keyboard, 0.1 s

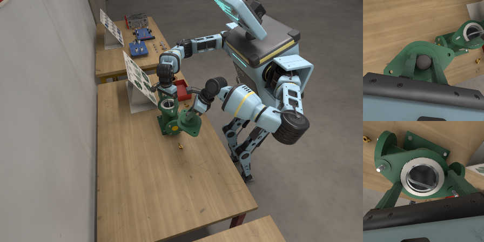R -112 750 943, 0 100 1, -78 0 62, 104. L 4 654 720, -55 83 11, 20 1 98, 31. Base. Camera 1703, -3 69 72, 100 5 0

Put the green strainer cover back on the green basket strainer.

R> r3 L> x31
